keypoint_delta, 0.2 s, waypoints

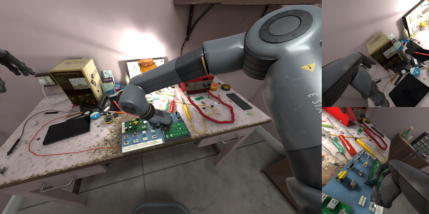R 3 416 302, -2 100 0, 98 2 19, 4, tips 17 32 107, 25 61 108, 6 44 74, -13 40 65. L -500 182 335, 0 100 -1, 21 -1 -98, 96, tips 17 13 122, 29 -106 123, 6 -107 125, -18 -107 121. Base. Head 0 43. Camera 465, 0 68 73, 100 0 0

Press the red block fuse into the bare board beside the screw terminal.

R473500489503499494499499506t501500501i500500500m500500500r500500500 L500500500
